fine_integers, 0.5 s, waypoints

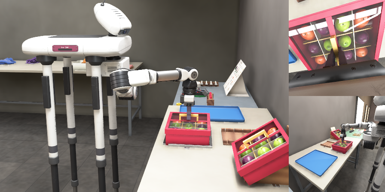R 585 -149 955, 0 1 -100, -3 -100 -1, 11. Base. Camera 595 -1858 1481, -13 96 -24, 99 14 -1
58530,-14887,95539,-31331,432,57,1137,0,0,0

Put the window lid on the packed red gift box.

58489,-14976,94171,-31344,424,51,13,6,-22,0
